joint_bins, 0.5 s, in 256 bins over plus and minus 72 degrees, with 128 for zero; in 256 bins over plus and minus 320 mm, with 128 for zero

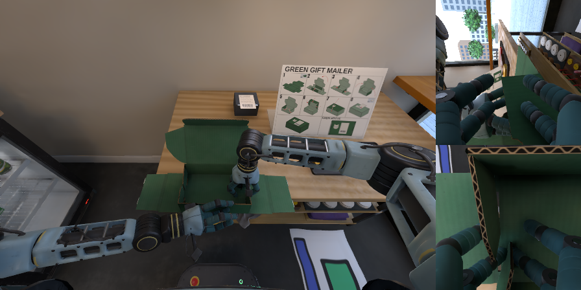R joints 71 34 -93 105 -102 83 163, 387 -87 819, -12 0 -99, 2 100 0, 30, tips 19 -21 133, 19 25 130, -19 7 129, -19 -8 129. L joints 28 58 -86 127 58 6 -25, 287 -32 876, 26 -95 -18, -4 17 -98, 32, tips 19 24 131, 19 -24 131, -19 -24 131, -19 24 131. Torso joints 684. Base. Head 0 50. Camera 127 1 1380, 64 0 -77, 0 -100 0

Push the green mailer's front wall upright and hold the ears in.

128 128 128 128 128 128 128 0 128 133 127 128 124 126 128 126 127 128 130 127 128 128 128 128 128 128 128 73 128 128 128 128 128 128 128 128 128 128 128 128 128 128 128 128 128 128
